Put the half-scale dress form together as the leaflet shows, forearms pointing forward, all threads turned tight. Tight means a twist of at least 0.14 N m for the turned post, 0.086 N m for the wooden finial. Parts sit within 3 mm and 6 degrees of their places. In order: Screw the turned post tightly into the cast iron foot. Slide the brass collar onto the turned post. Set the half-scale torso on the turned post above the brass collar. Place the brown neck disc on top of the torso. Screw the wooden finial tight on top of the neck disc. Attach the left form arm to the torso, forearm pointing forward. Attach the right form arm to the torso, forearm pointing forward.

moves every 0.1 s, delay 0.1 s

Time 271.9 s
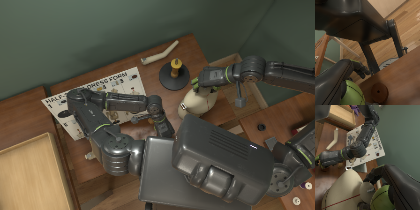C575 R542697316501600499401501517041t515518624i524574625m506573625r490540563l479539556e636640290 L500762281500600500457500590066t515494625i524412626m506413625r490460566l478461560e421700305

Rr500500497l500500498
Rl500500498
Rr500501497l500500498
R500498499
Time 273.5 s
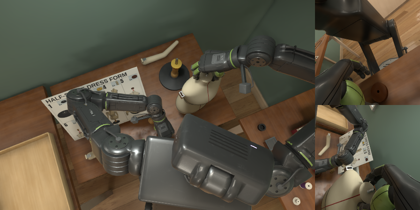C575 R538676322500600499402500521040t515518624i523574625m505572625r489542556l478542551e632631290 L500762281500600500457500590066t515494625i524412626m506413625r490460566l478461560e421700305

R487460521500503500500e479482509
R486462524500503500500e476482510
R486464527501504500500e473485512
R485467529501504500500e471488513
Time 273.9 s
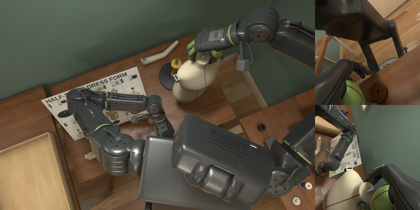C575 R532660332500600499403500526040t515518624i523574625m505572625r489542556l478542551e622624294 L500762281500600500457500590066t515494625i524412626m506413625r490460566l478461560e421700305

R485471530500503500500e469490514
R485475530500503500500e469492513
R486479530501503500500e469495513
R487484528501502500500e470498512
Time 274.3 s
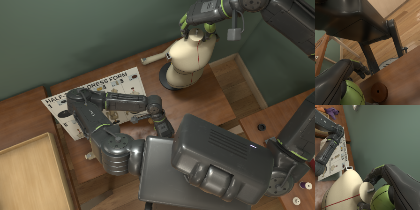C575 R525648345501600499405501530040t515518624i523574625m505572625r489542556l478542551e609619300 L500762281500600500457500590066t515494625i524412626m506413625r490460566l478461560e421700305

R489487526501502500500e472500510
R492491522e476501509
R494494518501502501500e480502508
R496496513t501529492r500501500e484502506
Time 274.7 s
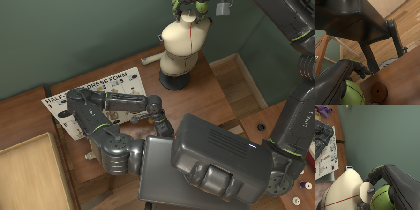C575 R520643357501600500406501533040t515518624i523574625m505572625r489542556l478542551e596619305 L499762281500600500457500590066t515494625i524412626m506413625r490460566l478461560e421700305

R497497509500501500500e486502504
R498497505e489501503
R500498502
R501498500
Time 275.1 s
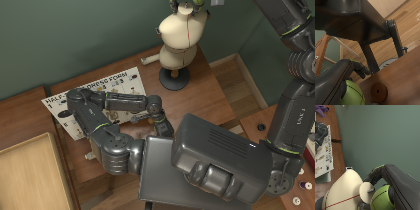C575 R518642363500600500406500534040t515518624i523574625m505572625r490543556l478542551e591619306 L499762281500600500457500590066t515494625i524412626m506413625r490460566l478461560e421700305

hold
hold
hold
R500497498
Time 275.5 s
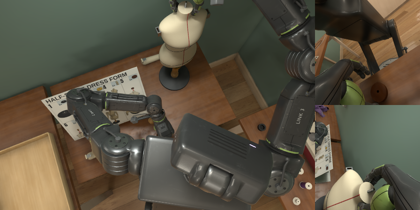C575 R518643363500600500406500535040t515518624i523574625m505572625r490543556l478542551e590620307 L499762281500600500457500590066t515494625i524412626m506413625r490460566l478461560e421700305

hold
hold
hold
hold
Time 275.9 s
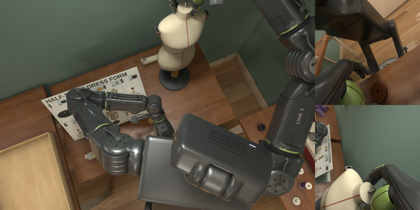C575 R517642363500600500406500534040t515518624i523574625m505572625r490543556l478542551e590620307 L499762281500600500457500590066t515494625i524412626m506413625r490460566l478461560e421700305

hold
R502498498
hold
R501498498500499500500
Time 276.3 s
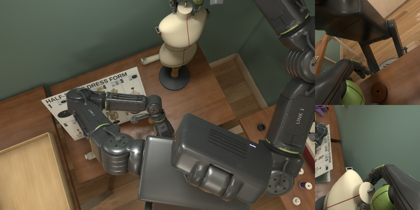C575 R517642363500600500406500535040t515518624i523574625m505572625r490543556l478542551e590620307 L499763281500600500457500590066t515494625i524412626m506413625r490460566l478461560e421700305

R501498498
hold
R501498498
hold
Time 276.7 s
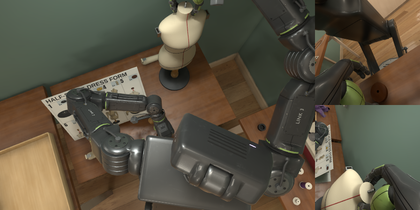C575 R517643363501600500406501534040t515518624i523574625m505572625r490543556l478542551e590620307 L499762281500600500457500590066t515494625i524412626m506413625r490460566l478461560e421700305

hold
hold
hold
hold
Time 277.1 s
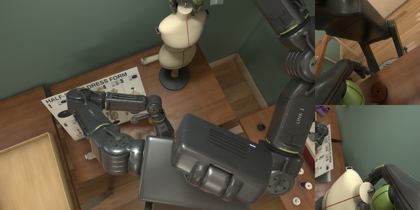C575 R517643363501600500406501534040t515518624i523574625m505572625r490543556l478542551e590620307 L499762281500600500457500590066t515494625i524412626m506413625r490460566l478461560e421700305

hold
R503497498
hold
hold
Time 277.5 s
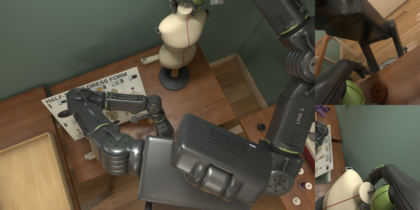C575 R518643363501600500406501534040t515518624i523574625m505572625r490543556l478542551e590620307 L499762281500600500457500590066t515494625i524412626m506413625r490460566l478461560e421700305

hold
hold
hold
hold
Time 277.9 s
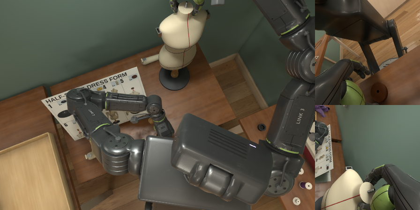C575 R518643363501600500406501534040t515518624i523574625m505572625r490543556l478542551e591620307 L499762281500600500457500590066t515494625i524412626m506413625r490460566l478461560e421700305

R501498497
hold
R501498496
R500499496
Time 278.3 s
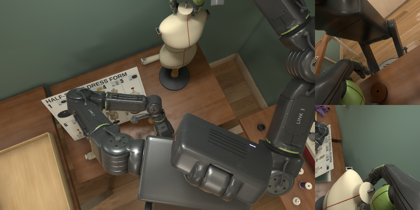C575 R518643363501600500406501534040t515518624i523574625m505572625r490543556l478542551e591620307 L499762281500600500457500590066t515494625i524412626m506413625r490460566l478461560e421700305

R500499496
R501500496
R501500496
R501501497
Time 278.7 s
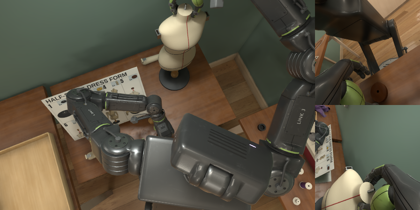C575 R517644362501600500406501534040t515518624i523574625m505572625r490543556l478542551e592620307 L499762281500600500457500590066t515494625i524412626m506413625r490460566l478461560e421700305

R501501498
R501501498
R501501498
R501501498
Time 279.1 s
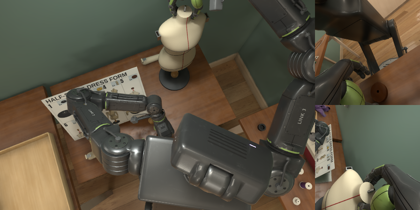C575 R517645362501600500406501534040t515518624i523574625m505572625r490543556l478542551e593621307 L499762281500600500457500590066t515494625i524412626m506413625r490460566l478461560e421700305

R501502498
hold
R501503499
hold
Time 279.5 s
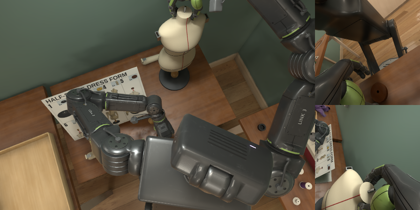C575 R517646361500600500406500534040t515518624i523574625m505572625r490543556l478542551e593621307 L499762281500600500457500590066t515494625i524412626m506413625r490460566l478461560e421700305

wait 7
R502502499
R502501499
R501499499
R501498499
R501496498
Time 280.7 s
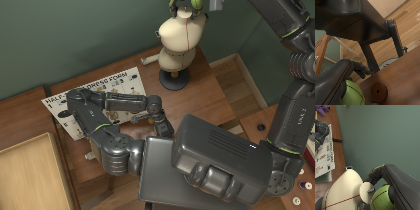C575 R517645362500600500406501534040t514518624i523573625m505572625r490543556l478542551e593621307 L500762281500600500457500590066t515494625i524412626m506413625r490460566l478461560e421700305

R501494498
R501492498
R501492497
R501493497
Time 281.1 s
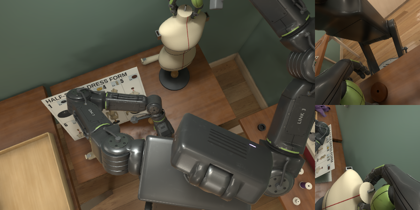C575 R517644362501600500406501534040t514518624i523573625m505572625r490543556l478542551e592620307 L499762281500600500457500590066t515494625i524412626m506413625r490460566l478461560e421700305

R501494498
hold
R501496498
hold
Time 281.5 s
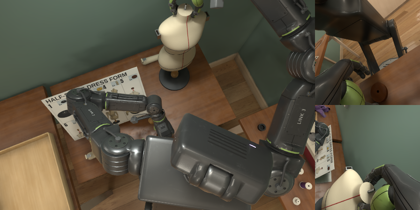C575 R517643362501600500406501534040t515518624i523573625m505572625r490543556l478542551e592620307 L499762281500600500457500590066t515494625i524412626m506413625r490460566l478461560e421700305

hold
hold
hold
hold
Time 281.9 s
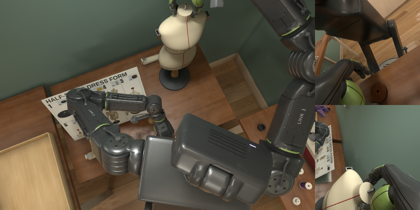C575 R517643361501600500406501534040t514518624i523573625m505572625r490543556l478542551e592620307 L499762281500600500457500590066t515494625i524412626m506413625r490460566l478461560e421700305

hold
R502498499
R502498500
R502499500
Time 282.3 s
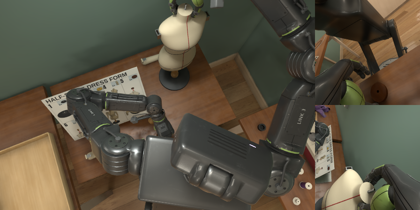C575 R517643362501600500406501534040t515518624i523573625m505572625r490543556l478542551e592620307 L499762281500600500457500590066t515494625i524412626m506413625r490460566l478461560e421700305

hold
R502500499
R502501499
R502501499
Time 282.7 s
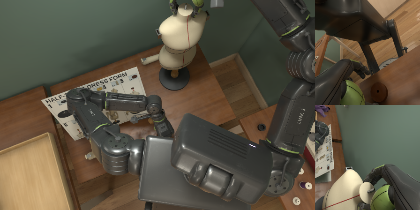C575 R518644362501600500406501534040t514518624i523573625m505572625r490543556l478542551e592620307 L499762281500600500457500590066t515494625i524412626m506413625r490460566l478461560e421700305

R502501499
R501501498e501499499
R501501498e501499499
R501500498e500500499
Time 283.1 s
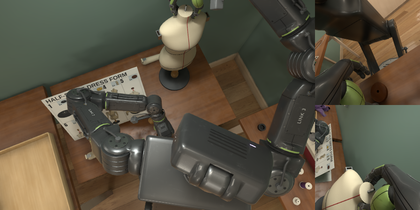C575 R518645362501600500406501534040t514518624i523573625m505572625r490543556l478542551e592621307 L499762281500600500457500590066t515494625i524412626m506413625r490460566l478461560e421700305

R501501498
hold
R501499498
hold
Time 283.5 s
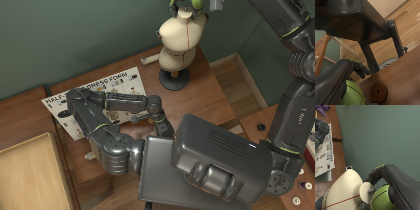C575 R518647362501600500406501534040t514518624i523573625m505572625r490543556l478542551e593621307 L499762281500600500457500590066t515494625i524412626m506413625r490460566l478461560e421700305

hold
Rt503529492i498484497m501486496
hold
hold
